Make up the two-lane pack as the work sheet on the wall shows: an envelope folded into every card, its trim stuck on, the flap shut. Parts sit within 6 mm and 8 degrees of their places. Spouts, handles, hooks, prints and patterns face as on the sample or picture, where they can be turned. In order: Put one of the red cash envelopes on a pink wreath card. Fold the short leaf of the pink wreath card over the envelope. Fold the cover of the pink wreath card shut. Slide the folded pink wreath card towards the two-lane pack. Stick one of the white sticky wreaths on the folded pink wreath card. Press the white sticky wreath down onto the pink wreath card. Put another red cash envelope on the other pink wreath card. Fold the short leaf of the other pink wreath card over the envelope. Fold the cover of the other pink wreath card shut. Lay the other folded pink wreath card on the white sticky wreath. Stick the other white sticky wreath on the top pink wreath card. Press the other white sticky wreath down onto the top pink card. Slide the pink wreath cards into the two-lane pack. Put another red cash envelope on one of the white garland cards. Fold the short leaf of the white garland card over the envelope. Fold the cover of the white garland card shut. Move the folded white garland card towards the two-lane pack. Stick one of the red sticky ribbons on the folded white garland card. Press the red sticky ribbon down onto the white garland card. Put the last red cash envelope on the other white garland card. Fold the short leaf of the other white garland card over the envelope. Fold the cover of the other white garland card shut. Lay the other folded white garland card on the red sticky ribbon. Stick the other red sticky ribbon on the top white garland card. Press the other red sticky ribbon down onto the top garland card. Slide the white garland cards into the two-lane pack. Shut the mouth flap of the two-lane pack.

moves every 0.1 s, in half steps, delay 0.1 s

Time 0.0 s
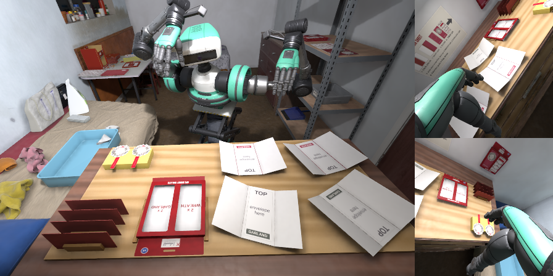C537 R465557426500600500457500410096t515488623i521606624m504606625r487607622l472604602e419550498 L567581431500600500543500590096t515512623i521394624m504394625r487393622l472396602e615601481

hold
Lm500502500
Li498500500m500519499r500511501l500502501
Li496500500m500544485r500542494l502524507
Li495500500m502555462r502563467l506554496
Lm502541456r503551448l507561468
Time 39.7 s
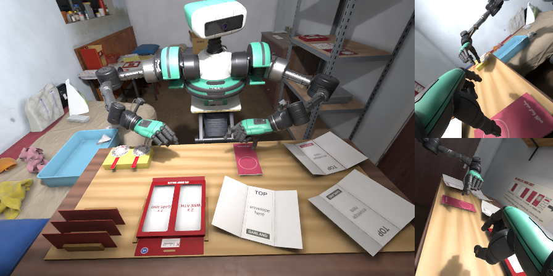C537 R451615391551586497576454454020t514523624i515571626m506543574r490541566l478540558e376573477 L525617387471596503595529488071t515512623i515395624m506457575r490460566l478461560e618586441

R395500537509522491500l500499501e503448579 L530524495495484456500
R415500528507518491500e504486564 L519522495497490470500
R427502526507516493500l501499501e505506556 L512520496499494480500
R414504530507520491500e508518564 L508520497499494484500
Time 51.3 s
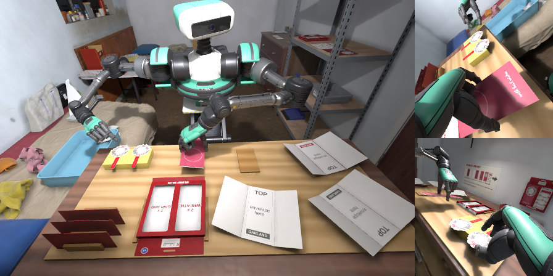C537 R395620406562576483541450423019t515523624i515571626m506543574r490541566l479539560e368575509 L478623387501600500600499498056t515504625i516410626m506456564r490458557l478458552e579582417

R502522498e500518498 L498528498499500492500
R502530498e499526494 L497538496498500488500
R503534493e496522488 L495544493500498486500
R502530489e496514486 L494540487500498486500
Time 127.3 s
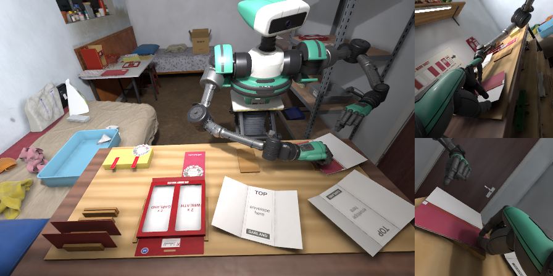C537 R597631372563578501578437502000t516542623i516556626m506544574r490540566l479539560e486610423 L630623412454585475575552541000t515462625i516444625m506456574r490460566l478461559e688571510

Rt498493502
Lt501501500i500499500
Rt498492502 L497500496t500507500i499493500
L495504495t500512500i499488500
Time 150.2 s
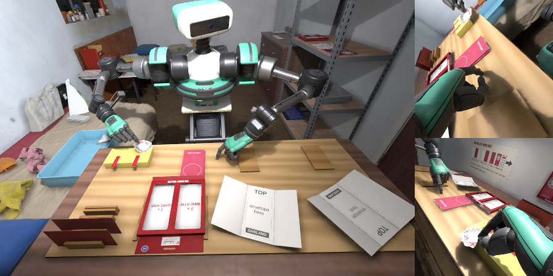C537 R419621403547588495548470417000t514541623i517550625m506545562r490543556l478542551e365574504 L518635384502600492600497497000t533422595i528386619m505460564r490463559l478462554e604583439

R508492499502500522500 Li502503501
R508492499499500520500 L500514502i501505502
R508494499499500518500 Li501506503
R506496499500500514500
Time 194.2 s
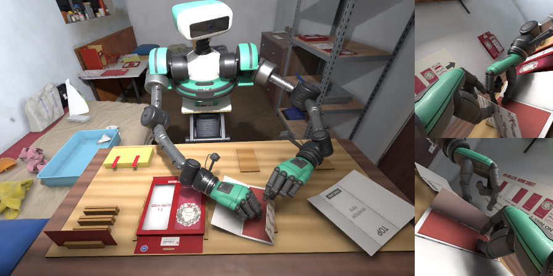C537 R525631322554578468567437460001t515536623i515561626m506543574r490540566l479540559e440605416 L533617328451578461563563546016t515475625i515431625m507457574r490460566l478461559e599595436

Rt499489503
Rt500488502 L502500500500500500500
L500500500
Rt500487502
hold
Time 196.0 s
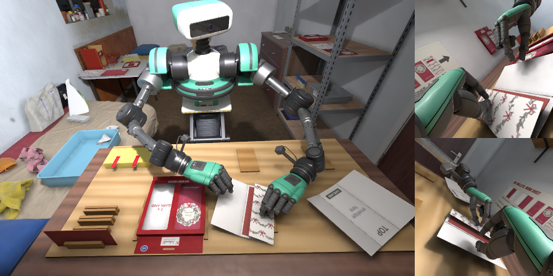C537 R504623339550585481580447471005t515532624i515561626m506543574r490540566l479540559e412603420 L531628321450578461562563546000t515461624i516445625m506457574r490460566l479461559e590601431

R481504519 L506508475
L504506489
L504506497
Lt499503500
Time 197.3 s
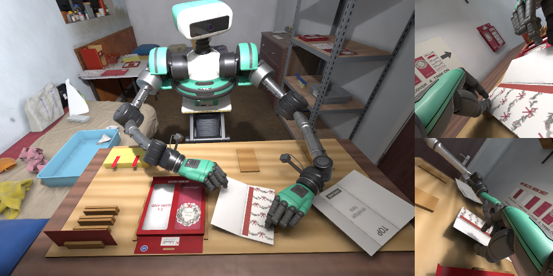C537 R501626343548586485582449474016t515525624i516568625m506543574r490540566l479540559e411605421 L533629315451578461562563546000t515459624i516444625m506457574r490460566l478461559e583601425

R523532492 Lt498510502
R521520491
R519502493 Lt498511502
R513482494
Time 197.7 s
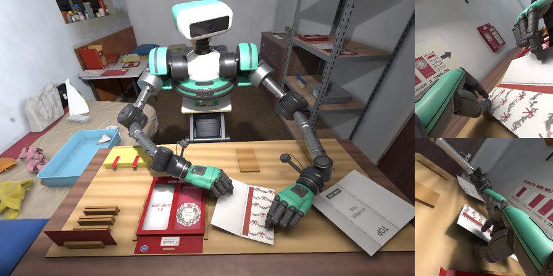C537 R506631341548586485582449474016t515525624i516569625m506543574r490540566l479540559e415605420 L533629315451578461562563546000t515460624i516444625m506457574r490460566l478461559e583601425

R517462493497504496500 Lt498511502
R522444488497510494500 L500508500t498512503
R536438482496516490500
R545440479496522488500
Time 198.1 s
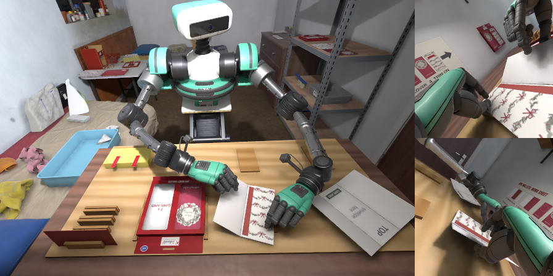C537 R510621339550584481579446470016t515525624i516569625m506543574r490540566l479540559e416602418 L533629315451577461562563546000t515461624i516444625m506457574r490460566l478461559e583601425

R557454475494524489500e520478485 Lt498512503
R564466471494522489500e532478483
R570482470494518491500e546482482 Lt498513503
R571498472497514492500
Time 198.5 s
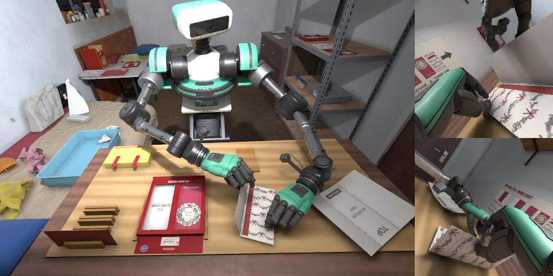C537 R522613333553579470570439462016t515525624i516569625m506543574r490540566l479540559e422598415 L533629315450577461562563546000t515460624i516444625m506457574r490460566l478461559e583601425

R561508478 Lt498514502
R544512483
R525510490
Lt498515502
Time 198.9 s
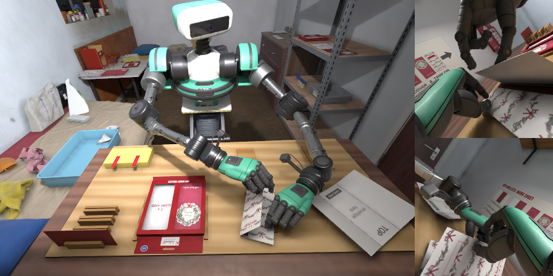C537 R532615330553578468567438460016t515525624i516569625m506543574r490540566l479540559e432598414 L532629315450577461562563546000t515461624i516444625m506457574r490460566l478461559e583601425

hold
Lt498515503
hold
hold
hold
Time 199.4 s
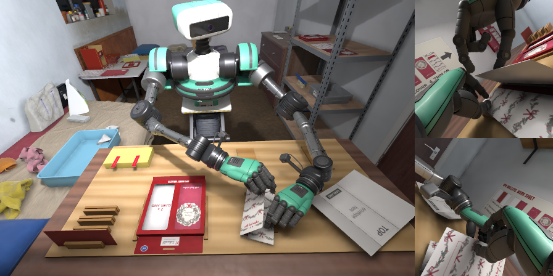C537 R532615330553578468567438460016t515525624i516569625m506543574r490540566l479540559e432598414 L532629315450577460562563546000t515462624i516444625m506457574r490460566l478461559e583601425

R501502496
hold
hold
Lt498514503
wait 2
L502502500e506494501
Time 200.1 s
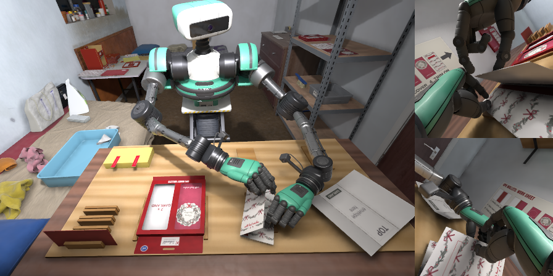C537 R532615330553578468567438460016t515525624i516569625m506543574r490540566l479540559e433598414 L532629315450577460562563546000t515462624i516444625m506457574r490460566l478461559e583601425

L504494499e508490501
R504504497 L514486498e508486499
R508506497 L528482498502500498500t499510502
R517520495 L551470502505500493500t500506501
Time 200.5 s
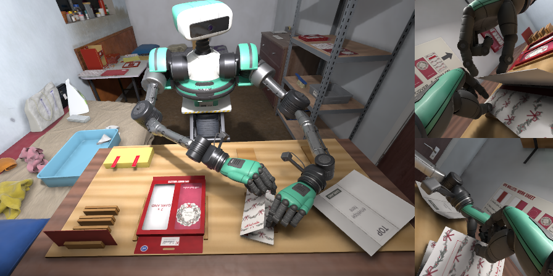C537 R533616329553578468567438460016t515525624i516569625m506543574r490540566l479540559e433598414 L535627314451578461563562546007t513472627i516444625m506457574r490460566l478461559e584598425

R523534492 L566460510510500486500t501497499
R516546485 L578454522517500479500t501490498
R505550481 L576460532520500474500t501490498
R495548481 L560472531519500477500
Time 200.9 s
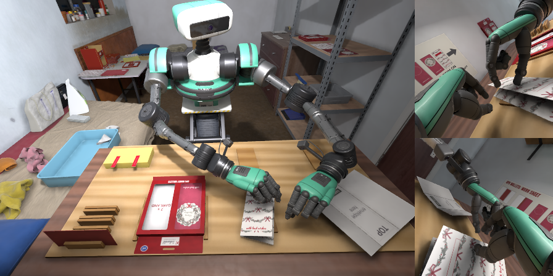C537 R536624327553578468567438460016t515525624i516569625m506543574r490540566l479540559e441601415 L550619318462587469570549552001t514466625i516444625m506457574r490460566l478461559e591590427

R489540484e521508505 L538482522514500484500t501496499
R490526489e506500501 L518492511
R495514495e500498500 Lt500499500
Re500500502
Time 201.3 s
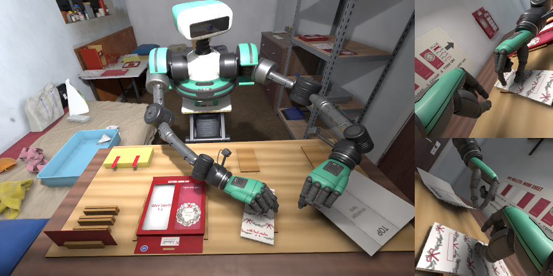C537 R534629324554578468567438460012t516529623i516569625m506543574r490540566l479540559e444602416 L555617322468591474573541555000t515462624i516444625m506457574r490460566l478461559e594586429

R500508500t499496501
Rt499494501
R500506500t499494502
Rt499492502
R500498500t499491502 L498500498t500505500i499495500
R500486498 L493498495t500511500i499489500
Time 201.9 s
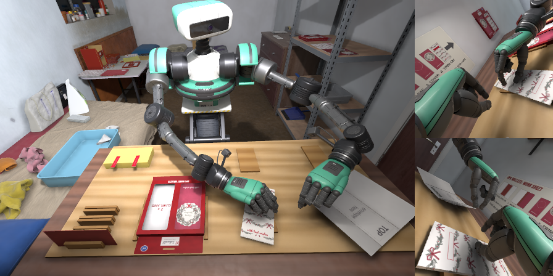C537 R534629324554578468567438460012t516530624i516569625m506543574r490540566l479540559e444602416 L555617322468591474573541555000t515462625i516444626m506457574r490460566l478461559e594586428

R500476498t499490501 L488494490t500516500i499484500
R498470500500502500500t499493501 L482488487500498500500t500518500i499482500
R489464506503504506500t500501500 L473486484502488498500t500518500i500482500e495484495
R474456512508510515500t501504499 L471484480506472497500t500518500i500483500e507478503
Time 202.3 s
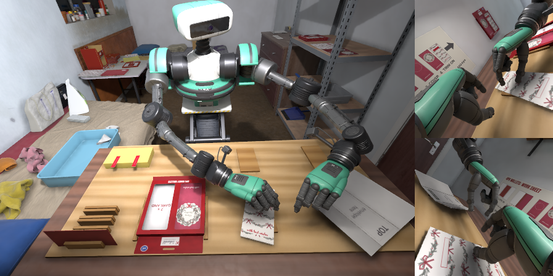C537 R534624324552579468568439458021t514520625i516569625m506543574r490540566l479540559e441599414 L552616319469592474572540557029t515483625i515422626m506457574r490460566l478461559e592585427

R456456519516516526500t501505499e423408476 L468484479508460497500t500518500i500483500e513470506
R439472526523522533500e426396480 L470486478508452497500t500518500i500483500
R428482528526526536500 L472488478508450497500t500518498i500485499
R418488531528528538500 L476490478510446498500i500489498
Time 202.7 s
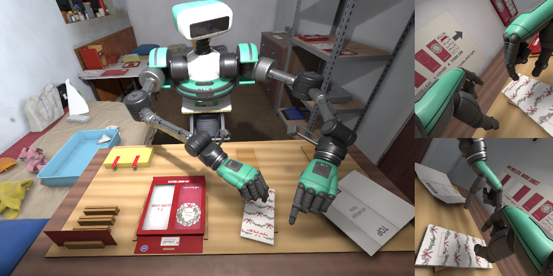C537 R522618329530592473571460443016t515525624i516569625m506543574r490540566l479540559e427581410 L547613314480594471552535578063t515507625i515399625m506457574r490460566l478461559e594578427

R408492535530528538500 L476492479512442500500
R397496539534528535500 L477494485512436500500e477462483
R386502545536526533500e450454514 L477498494512432502500
R378504550536526533500 L480502501512428502500
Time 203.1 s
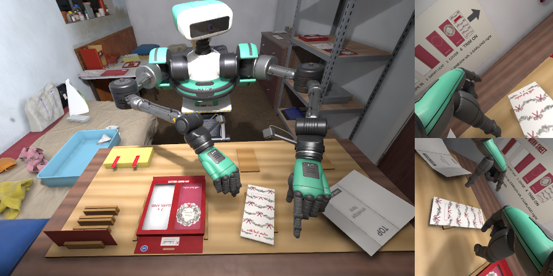C537 R501618336503599490565490424016t515525624i516569625m506543574r490540566l479540559e417571412 L543613312492596474515527595072t515512623i515394624m506457574r490460566l478461559e590570424

R377506552538526532500 L479502507511426504500
R375504553539524530500 L478504514511426506500
R372502551541524528500e457478521 L479506518511426508500
R372500551541524526500e461478520 L477506522511426508500
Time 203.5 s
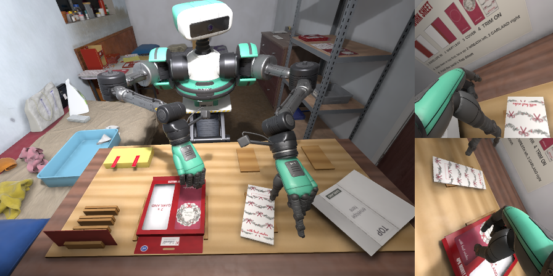C537 R474619347483597515549522416016t515525624i516569625m506543574r490540566l479540559e407565416 L540614314500598478466520592072t515512623i515394624m506457574r490460566l478461559e581568419

R373498553542526524500e461482522 L476508528511428508500
R373500553544526523500e468492517 L477512534510428511500
R372500551548528523500e476494514 L479516536510428513500
R376502550554528522500 L480520538508428513500
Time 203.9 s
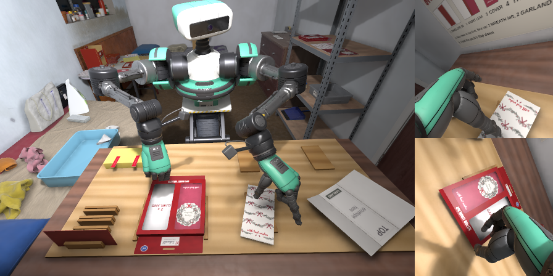C537 R451619357474587541530548418016t515525624i516569625m506543574r490540566l479540559e401563419 L536615319502598482430514570072t515512623i515394624m506457574r490460566l478461559e571568414

R378504550558532519500 L482524539506428513500e437506484
R392510546557530517500 L482528539506434513500e444508489
R411516539551526514500 L485530533504446510500e454512491
R442520528536518510500 L490530524503464508500
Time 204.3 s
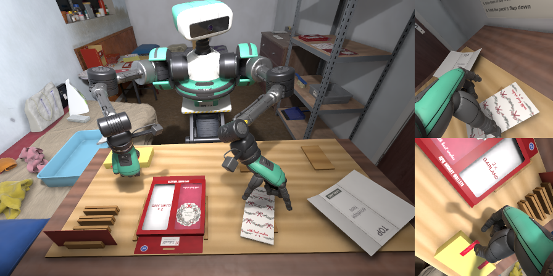C537 R426619368478559577504580440016t515525624i516569625m506543574r490540566l479540559e398565420 L532619326500599485404504527072t515512623i515394624m506457574r490460566l478461559e558570411

R470520517521510505500 L496526513503482504500
R491512508 L499516504
R500506502
hold
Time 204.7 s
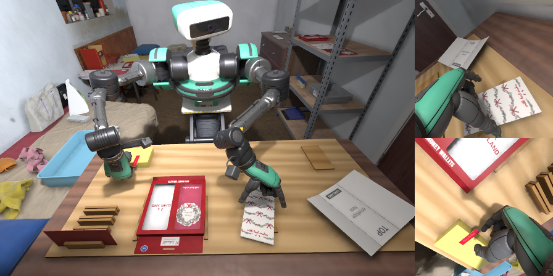C537 R422622371480551583499585447016t515525624i516569625m506543574r490540566l479540559e399567420 L531623328500599486402503520072t515512623i515394624m506457574r490460566l478461559e556572410

hold
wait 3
R501498504
hold
L500498502500498500500
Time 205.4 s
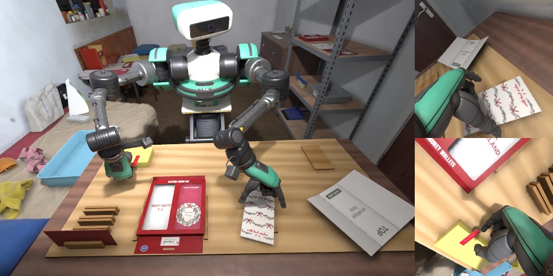C537 R422622371480552583499585447016t515525624i516569625m506543574r490540566l479540559e399567420 L531623328500599486402503520072t515512623i515394624m506457574r490460566l478461559e556572410

hold
hold
L500500500
L500504500500502500500
L500510500500506500500
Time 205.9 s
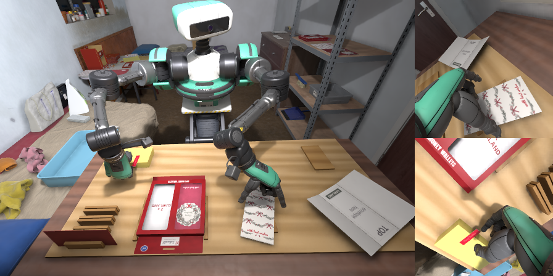C537 R422622371480552583499585447016t515525624i516569625m506543574r490540566l479540559e399567420 L531624328500599486402503519072t515512623i515394624m506457574r490460566l478461559e555572410

L500518500500510500500
L500528500500514500500
L500532500500514500500
L500532500500512500500
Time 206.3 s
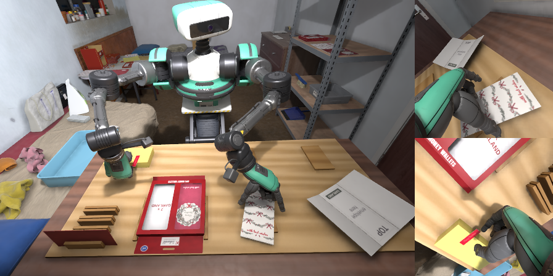C537 R422622371480552583499585447016t515525624i516569625m506543574r490540566l479540559e399567420 L531629328499599486404503528072t515512623i515394624m506457574r490460566l478461559e558574410

L500522500500508500500
L500514500
L500506500
hold
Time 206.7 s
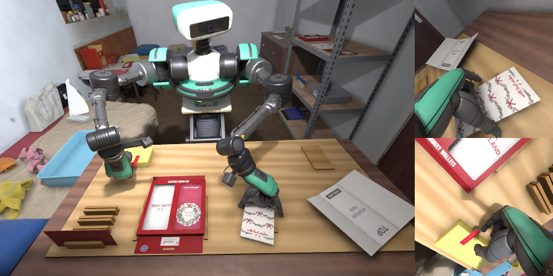C537 R422622371480552583499585447016t515525624i516569625m506543574r490540566l479540559e399567420 L531632328498599487405503531072t515512623i515394624m506457574r490460566l478461559e559576411

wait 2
Lt500495502i500511502
Lt500489502i500517502
Lt500489501i500516501
Lt500488500i500511500
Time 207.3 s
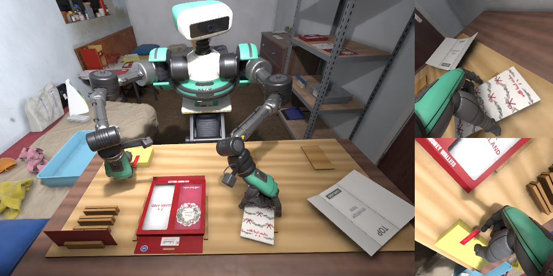C537 R422622371480552583499585447016t515525624i516569625m506543574r490540566l479540559e399567420 L531632328498599487405503531060t515507624i515407625m506457574r490460566l478461559e559576411

Lt500498502i500501501r500500499
Lt500496501i500504501m500500497r500500497l501500498
hold
Lt500495501i500506501m500500497r500500497l501500497
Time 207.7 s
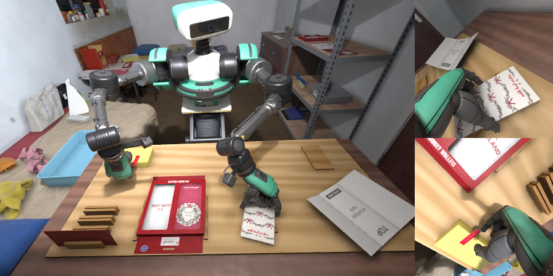C537 R422622371480552583499585447016t515525624i516569625m506543574r490540566l479540559e399567420 L531632328498599487405503531058t515506625i515407626m506457573r490460564l479461558e559576411

Lm500500497r500500497
Li501505500m500500497l500500498
Lm500500497r500499498l500499498
hold
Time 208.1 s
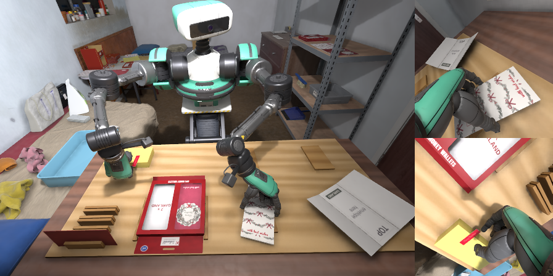C537 R422622371480552583499585447016t515525624i516569625m506543574r490540566l479540559e399567420 L531632328498599487405503531058t515506625i515408626m506456569r491460561l479461555e559576411

Lm500499498r499499498
hold
hold
Lt500497500i500502500
Lt500501500i500500501m500501501r501500501
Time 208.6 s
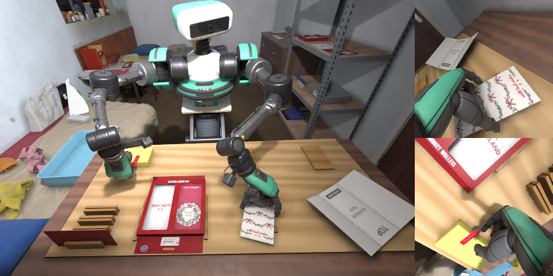C537 R422622371480552583499585447016t515525624i516569625m506543574r490540566l479540559e399567420 L531632328498599487405503531059t515506625i515408625m506456567r490459559l479460554e559576411

Li500499500
Lt500502500i500499500
Lt500502500i500498500
Lt500502499i500497500
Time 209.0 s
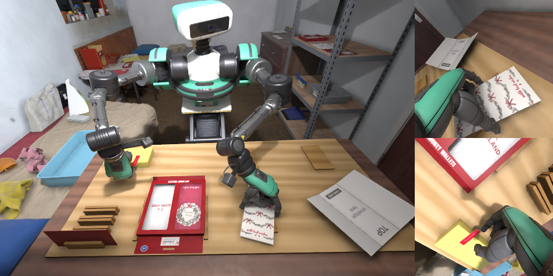C537 R422622371480552583499585447016t515525624i516569625m506543574r490540566l479540559e399567420 L531632328498599487405503531061t515508624i515407625m506457567r491459560l479460554e559576411

Lt500503499i500489498m500500502r499500502l500500502
Lt500503499i500489498m500500504r499501503l500501502
Lm500500505r500502503l500502503
Lt500502500m500500504r500501503l500501503
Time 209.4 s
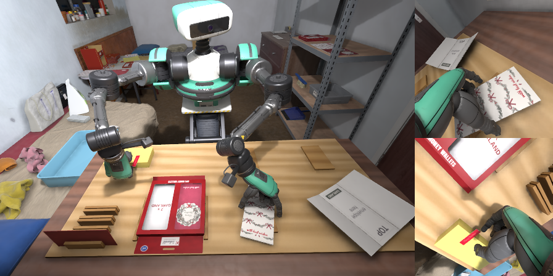C537 R422622371480552583499585447016t515525624i516569625m506543574r490540566l479540559e399567420 L531632328498599487405503531070t515511623i515395624m506457570r490460563l479461556e559576411

Lm500500503l500500502
hold
Lr500499501l500500501
hold
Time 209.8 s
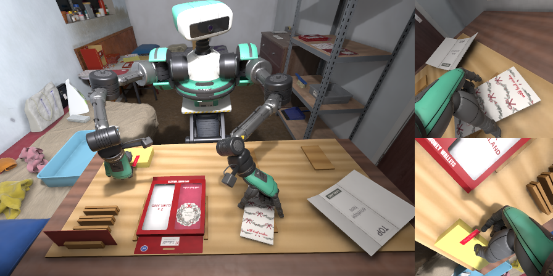C537 R422622371480552583499585447016t515525624i516569625m506543574r490540566l479540559e399567420 L531632328498599487405503531072t515512623i515394623m506457574r490460566l478461559e559576411

Lr500500501
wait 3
L498498500
hold
L496498501
L496498503500500498500
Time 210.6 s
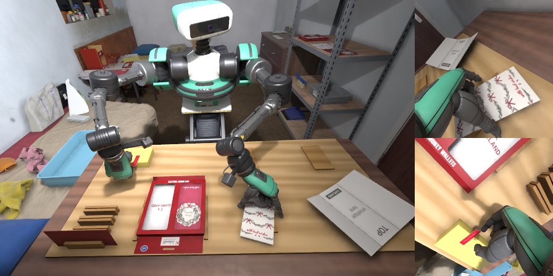C537 R422622371480552583499585447016t515525624i516569625m506543574r490540566l479540559e399567420 L531632328498599487405503531072t515512623i515394623m506457574r490460566l478461559e559576411

hold
hold
hold
L500498500t500493502i500506502
L500498500500502500500t501487502i500511502
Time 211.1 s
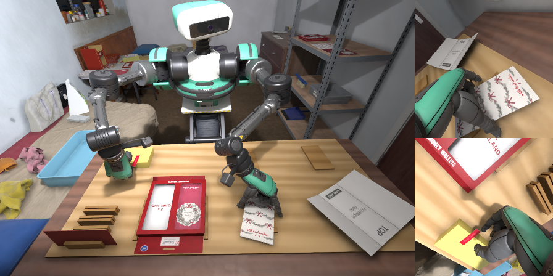C537 R422622371480552583499585447016t515525624i516569625m506543574r490540566l479540559e399567420 L530632328499599486405504531070t515511623i515395624m506457574r490460566l478461559e558576411

Lt501486501i500511501
Li500511500
Lt500503500i500501500
Lt499500501i500505502m500500498r500500498l501499499
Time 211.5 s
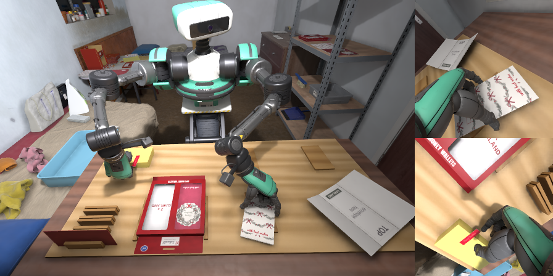C537 R422622371480552583499585447016t515525624i516569625m506543574r490540566l479540559e399567420 L530632328499599486405503532057t516502625i515404625m506457574r490460566l478461559e558575411

Lm500500497r500500497l501499497
Lt500494501i500506501m500500497r500500497
Lm500500497r500500497l500500498
Lm500500497r500500497l500500498
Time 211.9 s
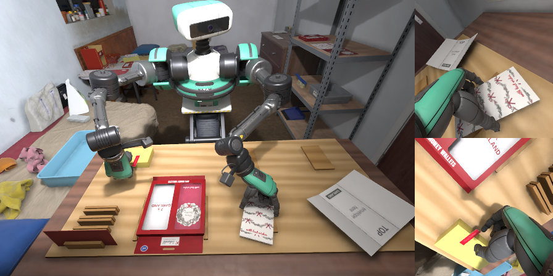C537 R422622371480552583499585447016t515525624i516569625m506543574r490540566l479540559e399567420 L530632328499599486405504532057t515504625i515406626m506457571r490460563l479460557e559576411

Lm500500497l500500498
Lm500500497r500499498l500499498
Lm500499498
L500496500
L500490500
L498480502500504500500r499499499
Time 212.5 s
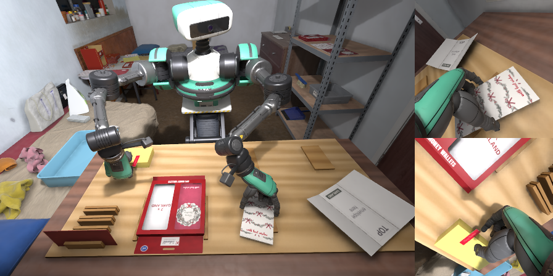C537 R422622371480552583499585447016t515525624i516569625m506543574r490540566l479540559e399567420 L530632328499599486405504532057t515503625i515406626m506456567r490459560l478459554e558575411

L493470507500510500500
L484466515500524500500e532474507
L472466525498542500500
L463468532500558500500
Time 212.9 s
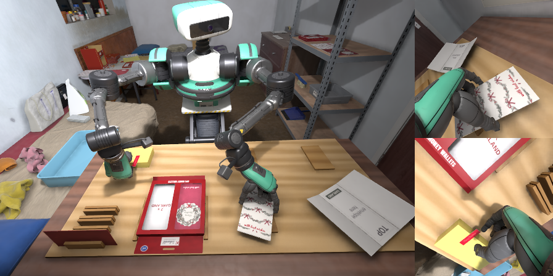C537 R422622371480552583499585447016t515525624i516569625m506543574r490540566l479540559e399567420 L528626330498599487409504542058t515503625i515406626m506456567r490458559l478459554e564571412

L455470538500568502500
L450474542500572502500e560484523
L445478547500572502500e554486524
L436484553500572500500e542488520
